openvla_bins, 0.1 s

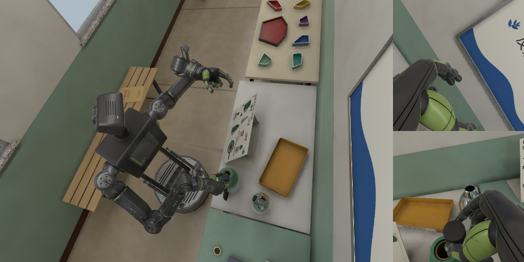R 142 231 1008, 57 -20 80, 77 48 -42, 20, tips 15 23 124, 16 70 126, 6 45 63, -10 42 57, -22 42 51. L 100 -181 837, 43 80 -42, -90 34 -26, 75, tips 15 -2 125, 24 -91 126, 6 -94 125, -10 -40 65, -21 -39 59. Base. Camera 1327, -21 -44 -87

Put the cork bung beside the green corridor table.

126 146 122 129 131 133 13 128 128 128 128 128 128 128 128 128 128 128 128 128 128 128 128 128 128 128 128 128 199 128 129 128 128 128 128 128 128 128 128 128 128 127 128 129 128 128 128
